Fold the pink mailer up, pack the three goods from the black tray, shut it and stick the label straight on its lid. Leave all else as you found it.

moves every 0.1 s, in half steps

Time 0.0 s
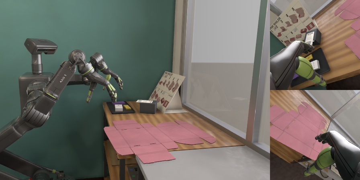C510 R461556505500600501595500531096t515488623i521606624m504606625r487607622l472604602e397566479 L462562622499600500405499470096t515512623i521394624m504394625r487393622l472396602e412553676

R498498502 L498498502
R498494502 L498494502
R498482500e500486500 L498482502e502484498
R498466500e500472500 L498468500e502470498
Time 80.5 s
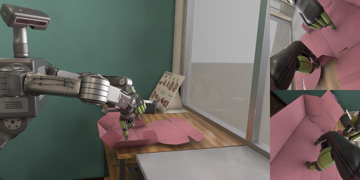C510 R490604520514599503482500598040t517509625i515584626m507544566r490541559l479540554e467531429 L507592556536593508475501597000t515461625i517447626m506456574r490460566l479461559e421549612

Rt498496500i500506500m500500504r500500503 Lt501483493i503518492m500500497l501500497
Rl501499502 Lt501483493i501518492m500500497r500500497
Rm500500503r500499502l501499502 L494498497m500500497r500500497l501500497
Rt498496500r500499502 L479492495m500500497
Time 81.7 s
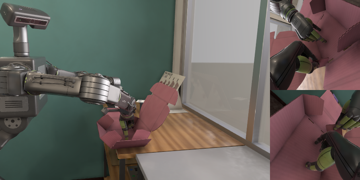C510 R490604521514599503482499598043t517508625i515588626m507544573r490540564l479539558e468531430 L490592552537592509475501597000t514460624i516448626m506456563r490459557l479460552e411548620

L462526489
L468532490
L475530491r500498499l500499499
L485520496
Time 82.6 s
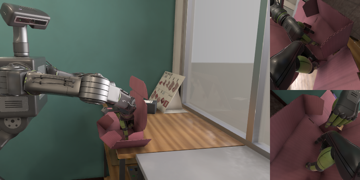C510 R490603520513599502482500598046t516505625i515590626m507544573r490540564l479539558e467530429 L483598550537592508475502597000t514460624i517448626m506455562r490457555l478458550e407550622

R498394486504498499500t499498500m500500501r500500502l500500501
R492404467508494501500
R487438433514488502500e471500421 Lt505483493i503518492
R481476404520482501500t500499500e454528395
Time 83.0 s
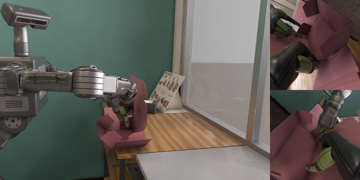C510 R489584513513599509477494597048t515504625i515591626m507544574r490540566l479539559e463525417 L483598550537592508475502597000t515460624i517448626m506455562r490457555l478458550e407550622

R479498390525480503500e441542391
R479506386525480505500
R481504387525480503500
R481506398523480503500
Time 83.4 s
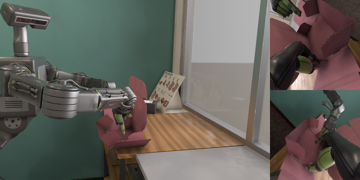C510 R484583489509595530463476590049t515503625i515591626m507544574r490540566l479539559e448534395 L483597550537592508475501597000t516461624i519449626m506455562r490457555l478458550e407550622

R488504437514488502500
R495502478
hold
hold
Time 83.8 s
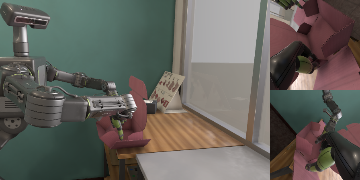C510 R482584481507593537459469586049t515503625i515591626m507544574r490540566l479539559e443536390 L483598550537592508475501597000t516461624i519449626m506455562r490457555l478458550e407550622

hold
R498498500
hold
R496498501
hold
Lt505483493
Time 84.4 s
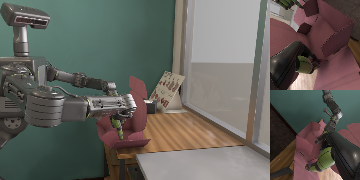C510 R482584481507593536459470586049t515503625i515591626m507544574r490540566l479539559e443536390 L483598550537592508475501597000t517461624i519449626m506455562r490457555l478458550e407550622

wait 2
Rt505502500i500503499m500500501
Rt532520499i501513497m499499515r500499505l500500501
Rt553546487i505534487m497528546r498507532l499500516
Rt551569468i508542479m497581545r494547553l492521541
